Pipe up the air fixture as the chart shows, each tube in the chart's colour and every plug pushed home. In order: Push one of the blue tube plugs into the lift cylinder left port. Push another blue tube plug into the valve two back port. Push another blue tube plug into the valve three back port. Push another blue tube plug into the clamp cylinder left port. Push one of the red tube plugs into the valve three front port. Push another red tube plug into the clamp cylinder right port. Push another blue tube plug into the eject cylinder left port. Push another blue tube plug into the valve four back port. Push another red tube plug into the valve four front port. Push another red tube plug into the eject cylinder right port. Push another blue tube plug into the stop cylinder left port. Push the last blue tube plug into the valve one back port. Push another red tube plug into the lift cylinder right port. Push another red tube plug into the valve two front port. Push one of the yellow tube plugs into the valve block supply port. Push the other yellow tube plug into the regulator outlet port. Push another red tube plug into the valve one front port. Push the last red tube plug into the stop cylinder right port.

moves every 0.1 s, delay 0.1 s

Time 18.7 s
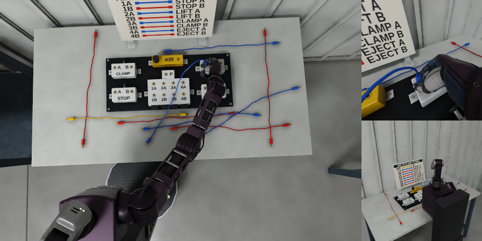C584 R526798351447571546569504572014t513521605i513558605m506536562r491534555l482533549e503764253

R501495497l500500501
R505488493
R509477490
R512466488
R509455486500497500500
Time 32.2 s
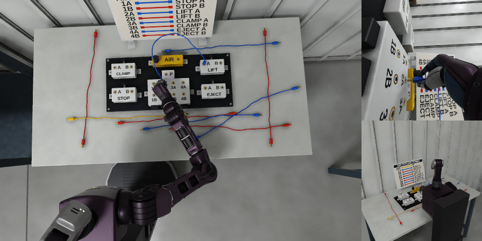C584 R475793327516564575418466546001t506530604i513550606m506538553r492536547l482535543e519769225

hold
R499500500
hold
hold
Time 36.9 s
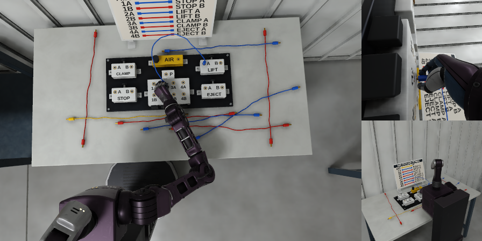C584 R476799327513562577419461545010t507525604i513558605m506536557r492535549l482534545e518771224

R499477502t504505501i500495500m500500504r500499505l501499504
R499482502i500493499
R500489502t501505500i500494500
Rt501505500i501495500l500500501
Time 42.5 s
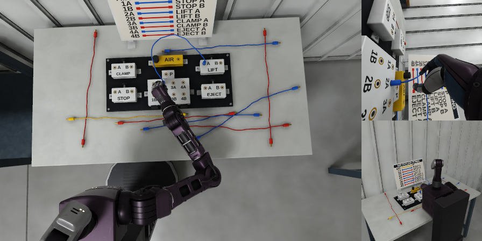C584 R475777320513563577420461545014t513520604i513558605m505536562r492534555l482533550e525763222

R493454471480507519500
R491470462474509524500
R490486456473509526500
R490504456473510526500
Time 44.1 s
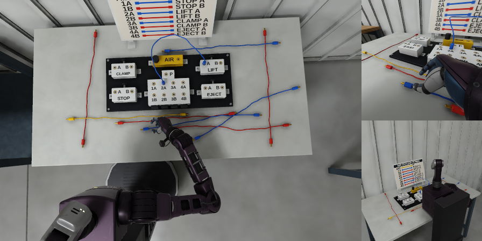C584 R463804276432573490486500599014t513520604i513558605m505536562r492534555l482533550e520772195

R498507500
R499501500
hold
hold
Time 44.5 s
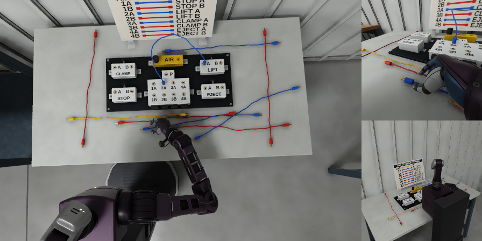C584 R462807276432573490486500599014t513520604i513558605m505536562r492534555l482533550e520773195

R493503499500500499500
R487506498500501498500
R483509498500501498500
R485510498500501498500
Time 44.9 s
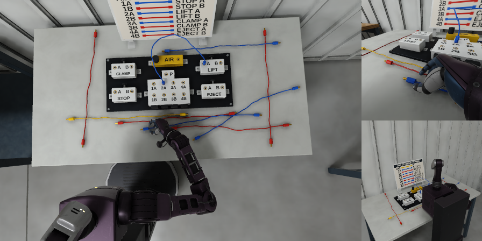C584 R459809275434574491487500599014t513520604i513558605m505536562r492534555l482533550e517775195

R489511498
R493510499
R496506500
hold
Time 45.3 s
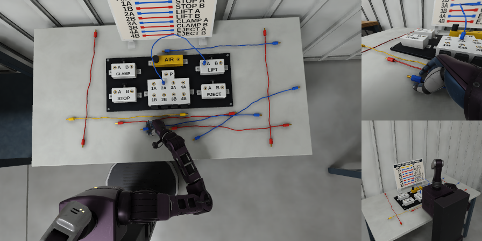C584 R456812275434575491487500599014t513520604i513558605m505536562r492534555l482533550e515777195

hold
Rt500503499i500497499
Rt500507499i501493499m500500498r500500498l500500498
Ri501493499m500500497
Rt500506499i501493499r500500497l501500498
R499500500t499500501i499500501m500501502r500500502l500500502
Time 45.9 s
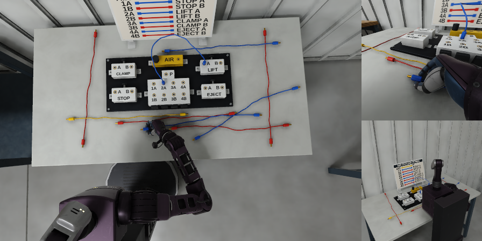C584 R456812275434575491487500599005t513526603i514551604m505536560r492534553l482533548e515777195

Rt499498501i499502501l500500502
Rt500504499i500496499m500500501r500500501l500500501
Rt501511497i502489496m500500497r500500497l501500498
Rt500508498i501492498m500500497r500500497
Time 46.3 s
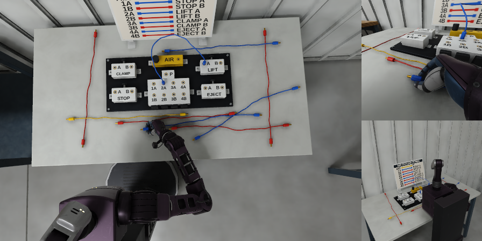C584 R456812275434575491487500599004t513527604i513551605m505537562r492534555l482533550e515777195

R499498501m500500497l501500498
R501489503t500509497i501492497m500500497r500500498l500500498
R502479506i502490496r500500498l500500498
R504469508503498498500t501511497i502489496m500500497r500500498l500500498
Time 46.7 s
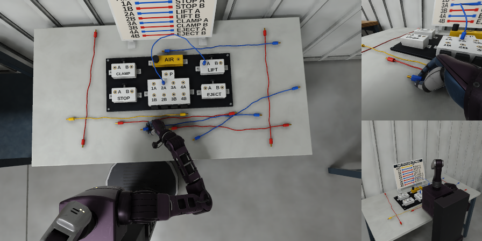C584 R456810276434575491487500599003t513528604i513550605m505537557r492534551l483533547e516777196

R504463510507494495500r500500498l500500498
R505456512514488489500t501512496m500500498r500500498
R506452514519483483500t502512496i502488496m500500498r500501498l500501499
R507449517523479480500t502513496l500501499
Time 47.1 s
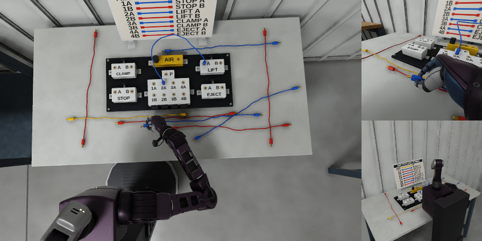C584 R459796280442582494477490597002t513528604i514550605m506537555r492533549l482533544e523770203

R509449519525478479500i502487495m500501498
R511452524525478480500i501486495r499501499l500501499
R514456527525478480500t502515495i501485494e514472530
R516459530525478479500t502517494i502483493
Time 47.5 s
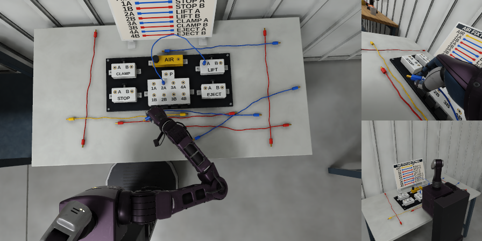C584 R463777288466594510446472579003t513528604i514550605m506538552r492535548l482534543e530758216

R517462531525478479500t502520492i503481492r500501499l500501499
R519472535526478479500t502522491i504479490
R522484539525478480500t503522490i502478489
R525495543525478480500t505523490i499477489
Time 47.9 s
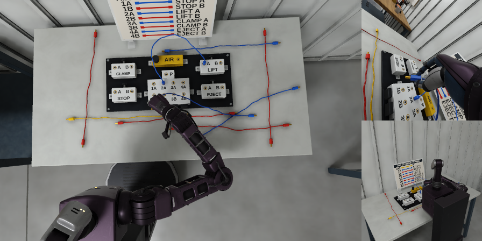C584 R471765301486593534418470549002t511529604i517549605m506538552r491536547l482535542e531752225

R526500544525478480500i503478489
R526507544526478479500
R525513541525479479500
R520522533522482482500
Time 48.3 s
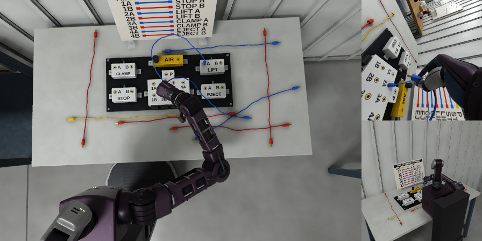C584 R482765319495580560403483515002t514529604i513549605m506538552r491536547l482535542e527754233

R514531523518486486500
R508537512511492491500
R503539505
R500538500
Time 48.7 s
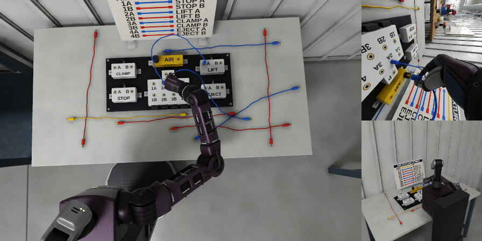C584 R488776328496567574400498497002t514529604i513549605m506538552r491536547l482535542e523759234

R499535499
R499530499
R499524499
R499514499
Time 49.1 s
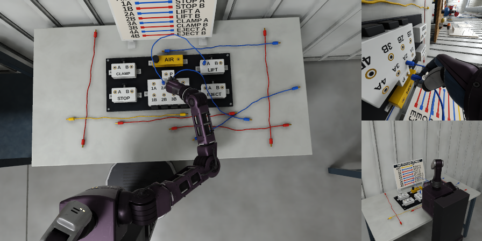C584 R488789328496567574400498497002t514529604i513549605m506538552r491536547l482535542e520764233

R499506499
hold
hold
hold
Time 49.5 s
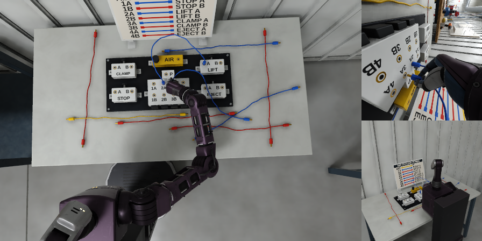C584 R488792328497567574400498497002t514529604i513549605m506538552r491536547l482535542e520765233

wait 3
Rt501523490
hold
R499499499
hold
hold
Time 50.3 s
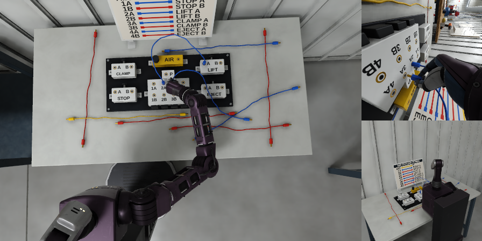C584 R488792328497567574400498497002t514529604i513549605m506538552r491536547l482535542e520765232

R499501499503500498500
R499502499505500497500
R499503499505500497500
R499503499
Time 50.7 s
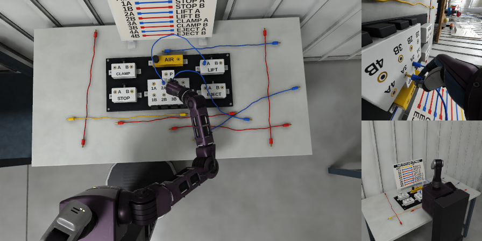C584 R488793328498563577400501497002t514529604i513549605m506538552r491536547l482535542e520765231

R498505499
R499506500
R499504500
hold
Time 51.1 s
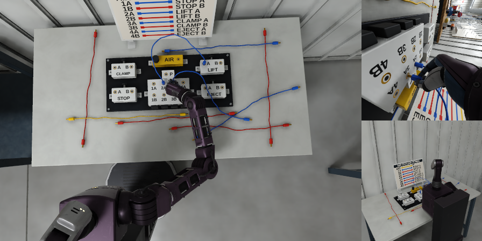C584 R488795328499563578400502497002t513529604i513549605m506538552r491536547l482535542e519766231

R499500499
hold
hold
R499502500
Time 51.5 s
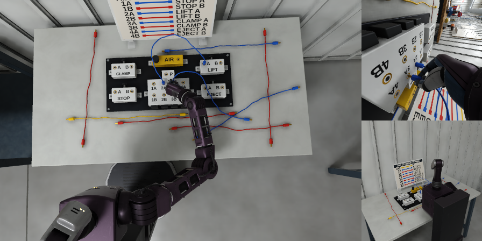C584 R488795327499563578400502497002t513529604i513549605m506538552r491536547l482535542e520766231

R499504500
R499505500
R499505499
R500505500
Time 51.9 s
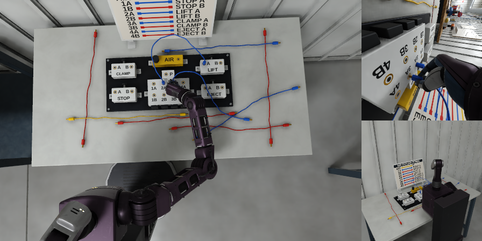C584 R487796327499563578400502497002t512529604i513549605m506538552r491536547l482535542e519767231

R500506500
hold
R499505500
R500507500
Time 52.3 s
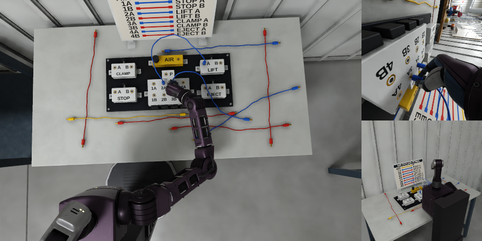C584 R487796327499562578400502497002t512529604i513549605m506538552r491536547l482535542e519767231

R500508500
R500509500
R500510501
R501512501t506523490
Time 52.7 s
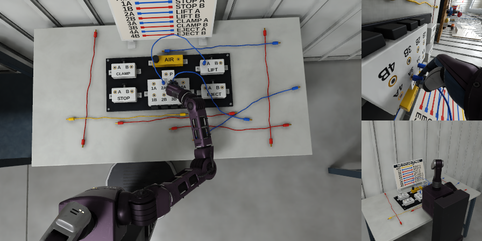C584 R488797327499562578400501497002t510529603i513550605m506538552r491536547l482535542e518768231

R501512500
R501512500
R501510501
Rt507522490i504477490
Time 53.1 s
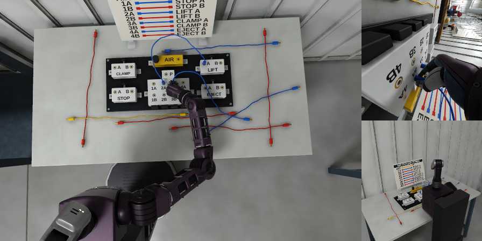C584 R488800327498562578400501497002t510530603i513550605m506538552r491536547l482535542e518769230

hold
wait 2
R499503500
R498501500t508521491i504476489
R498499500
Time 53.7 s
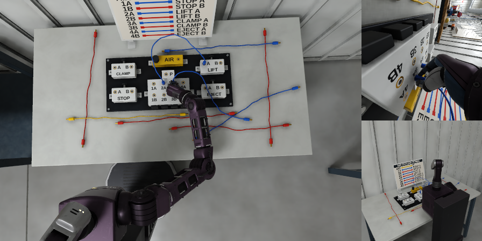C584 R488799327498562578400501497002t511530603i514550605m506538552r491536547l482535542e518768230

R498498500t506517493i503482492
Rt502506498i502494498
Rt499499500i500501500
Rt498498500i498504500
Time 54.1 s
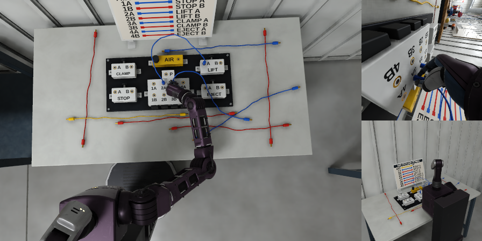C584 R488799328499563578400502497003t513528604i515551605m506538552r491536547l482535542e518768231

Rt499496500i499505500
Rt500494500i499507500m500499504r500500503l500499503
Rt501494500i499504500m500498506r500499503
Rt501497500m500499507r500498506l501498505
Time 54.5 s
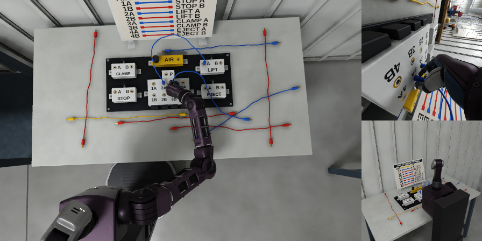C584 R488799327499563578400502497011t511523604i514557605m506537555r492536548l481535544e518768231

Rm500500505r500499503l500499502
Rm500501504l501498503
Rm500500502r500500502l501499502
Rt500500501r500500503l501500503
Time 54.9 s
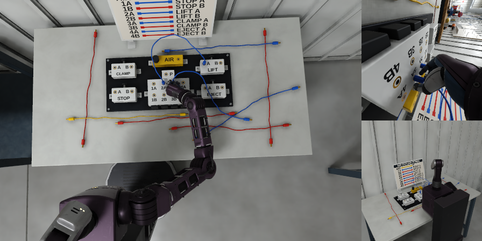C584 R488799327499563578400502497013t512521604i513558605m506536562r492534552l482532548e518768231

Rm500500501r500500502l500500501
Rr500500502l500500501
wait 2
R499492493
R499484487
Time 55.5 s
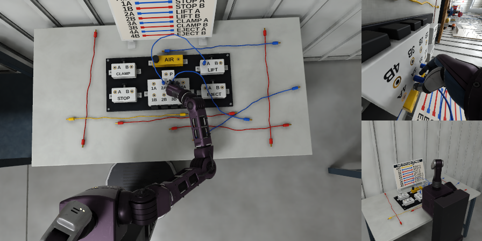C584 R487798327499563578400502497013t512521605i513558605m506536562r492534556l482532550e519768230

R500472484
R500462485
R500451486
R501442487500501500500
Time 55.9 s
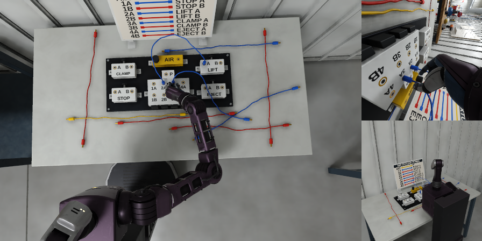C584 R488785321499563578400502497013t512521605i513558605m506536562r492534556l482532550e525762226

R507439487500507501500
R517442486499516501500
R533458483499524502500
R545475480499530502500e522466463
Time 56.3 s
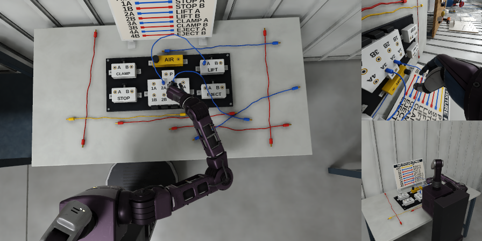C584 R495764316513563576401501515013t512521605i513558605m506536562r492534556l482532550e534749220

R551495478499531502500e513483460
R553507478499532502500e502507462
R555517479499533502500e492527466
R556520479498534502500e486535471
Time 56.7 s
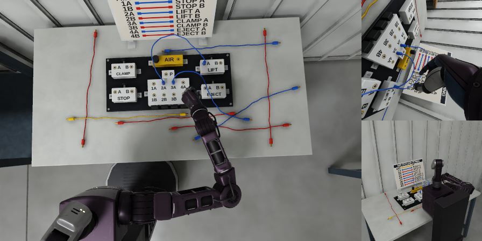C584 R516765307539565565415498553013t512521605i513558605m506536562r492534556l482532550e537748206

R557522479498534501500
R556523479498534501500
R557524479498534501500
R557524479498534502500
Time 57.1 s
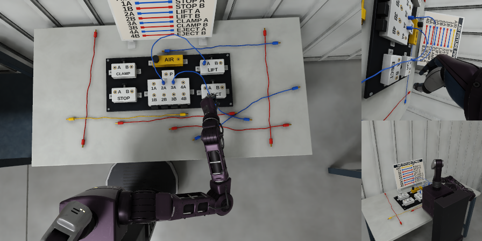C584 R538773298561567541446498584013t512521605i513558605m506536562r492534556l482532550e530760198

R556526480498534502500
R554529481498534502500
R550537482498534501500
R545543484498532501500
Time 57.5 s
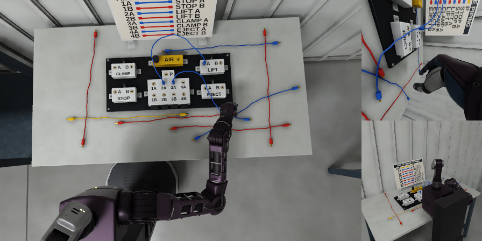C584 R560783290571570511486498599013t512521605i513558605m506536562r492534556l482532550e525768199

R535549488498525501500
R525551492499517501500
R515544496
R507532498499503500500
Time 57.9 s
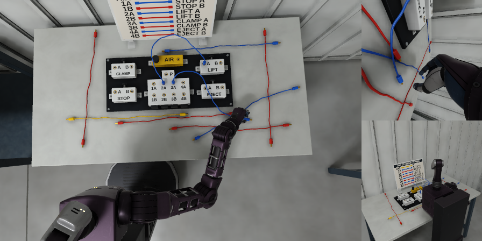C584 R571800286570571492512499599013t512521605i513558605m506536562r492534556l482532550e518775203

R502519499
hold
hold
hold
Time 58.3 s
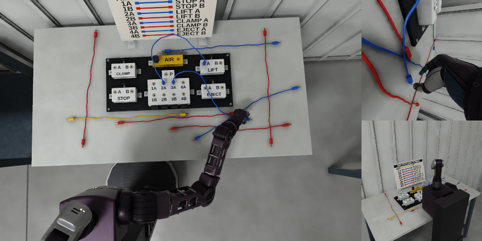C584 R572805286570571491512500599013t512521605i513558605m506536562r492534556l482532550e517776204

hold
hold
R499500501
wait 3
R501505499500500499500
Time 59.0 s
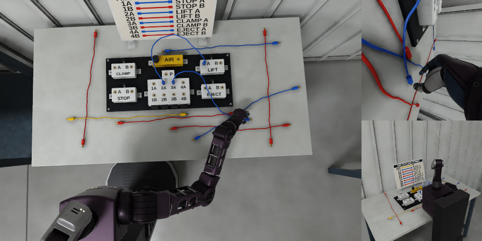C584 R572805286570571491512500599013t512521605i513558605m506536562r492534556l482532550e517776204

R502511499
R503515499500500499500
R503513499
R502511499500499499500
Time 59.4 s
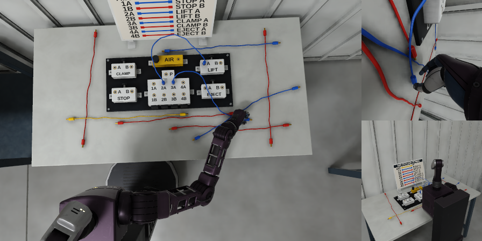C584 R573810286571570491512500599013t512521605i513558605m506536562r492534556l482532550e516777204

R501509499
R500506500
hold
R499500500
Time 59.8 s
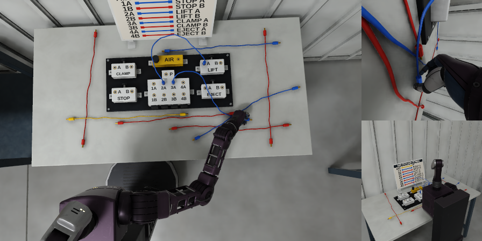C584 R574812285571570492511500599013t512521605i513558605m506536562r492534556l482532550e515778205

hold
Ri499500500
Rt501506500i500495500
hold
Rt501506500i501495500
Rt500506500i500494500
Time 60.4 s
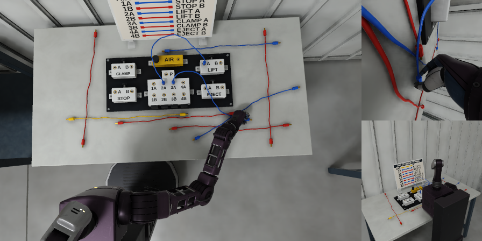C584 R574812285571570492511500599006t512526605i513554606m506536562r492534556l482532550e515778204

Rt500506500
hold
Rt501507497i501493497m500500499r500500499
Rt502513495i502487495m500500497r500500497l500500498
